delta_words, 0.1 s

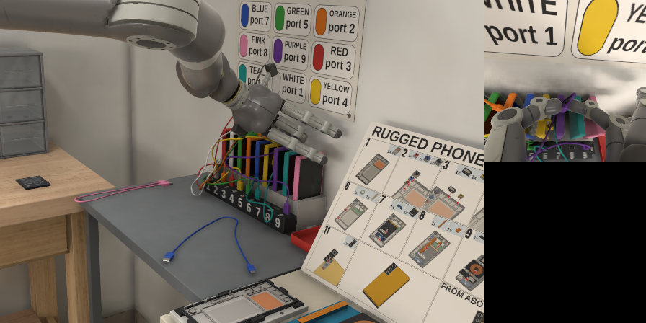R 125 292 1172, 70 56 44, 56 -5 -83, 10, tips 0 -17 158, 30 123 158, 0 16 161, -30 122 159. Base. Camera 473, 1 29 96, 100 -4 0

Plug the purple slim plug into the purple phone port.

R right 0 tipaway 0 open 7t500496500i500500500m500503499r500503497 B500500500
